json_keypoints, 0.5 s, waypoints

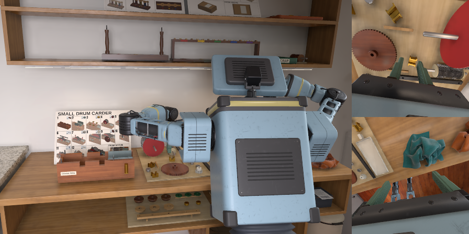R 381 -205 279, 0 0 -100, 0 -100 0, 110. L 497 300 82, -1 0 -100, 100 1 -1, 36. Base. Camera -1065 449 654, 96 -11 -24, -11 -99 2
{"right": {"points": [381.2, -204.6, 399.5, 381.0, -139.7, 279.4, 381.0, -269.7, 279.5]}, "left": {"points": [498.7, 299.6, 202.4, 525.3, 300.3, 82.1, 469.3, 299.9, 82.7]}, "base": [0.0, 0.0, 0.000]}

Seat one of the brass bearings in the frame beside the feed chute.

{"right": {"points": [380.8, -204.5, 400.3, 380.8, -139.5, 280.3, 380.8, -269.5, 280.3]}, "left": {"points": [508.5, 284.1, 176.2, 536.0, 284.4, 56.1, 480.0, 284.2, 56.3]}, "base": [-0.2, 0.2, 0.000]}
